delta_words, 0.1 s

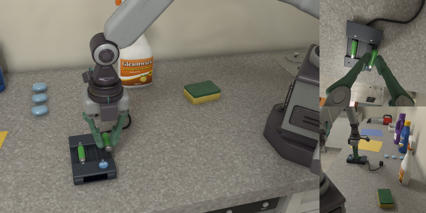R -87 485 578, -1 100 4, 96 0 28, 12. Camera 547, 3 56 83, 100 -6 0

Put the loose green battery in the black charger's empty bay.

R left 10 down 3 near 2 tipaway 0 close 12
